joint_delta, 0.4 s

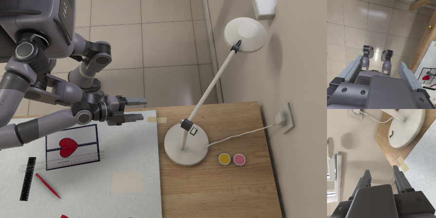R joints 90 114 -100 135 -127 19 -86, 408 -412 243, 90 17 -40, -25 -55 -80, 58. L joints 141 -2 -109 57 143 -102 57, 403 -7 464, 0 0 -100, 0 -100 0, 94. Torso joints 204. Camera 473 -807 1186, 2 38 -92, 100 -6 -1

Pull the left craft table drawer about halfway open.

R669288343515304785872500 L501500497500503501499500
